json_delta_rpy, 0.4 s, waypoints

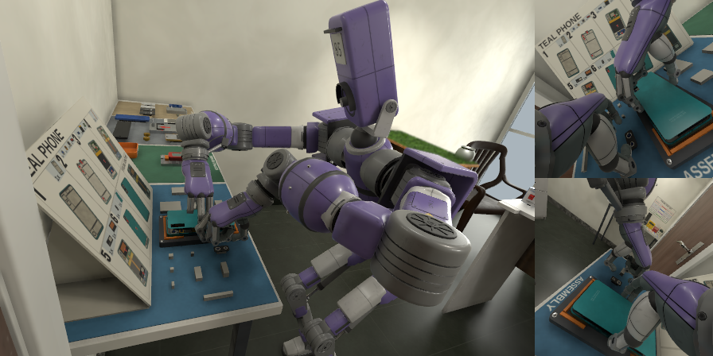R 539 -5 41, 0 2 -100, 0 100 2, 69, tips 15 6 124, 24 90 125, 6 89 125, -10 41 63. L 505 90 30, 3 0 -100, -100 1 -3, 25, tips 16 -19 106, 16 -74 108, 6 -44 75, -10 -40 66. Base. Camera 643 568 442, -38 -82 -42, -93 34 17

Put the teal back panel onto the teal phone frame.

{"right": {"position": {"x": 0.5, "y": 4.1, "z": 0.1}, "rotation": {"roll": 0.2, "pitch": -0.1, "yaw": 0.0}, "grip": 0.57, "thumb": {"thumb_x": -0.1, "thumb_y": 2.2, "thumb_z": 0.1}, "index": {"index_x": -0.2, "index_y": 0.1, "index_z": 0.1}, "middle": {"middle_x": 0.0, "middle_y": -2.4, "middle_z": -0.1}, "ring": {"ring_x": 0.0, "ring_y": 0.2, "ring_z": 0.6}}, "left": {"position": {"x": -0.1, "y": -0.1, "z": 0.3}, "grip": 0.25, "thumb": {"thumb_x": 0.1, "thumb_y": -0.4, "thumb_z": -0.3}, "index": {"index_x": -0.2, "index_y": 0.4, "index_z": 0.1}, "middle": {"middle_x": 0.0, "middle_y": 0.0, "middle_z": 0.4}, "ring": {"ring_x": 0.1, "ring_y": -0.1, "ring_z": 0.2}}}
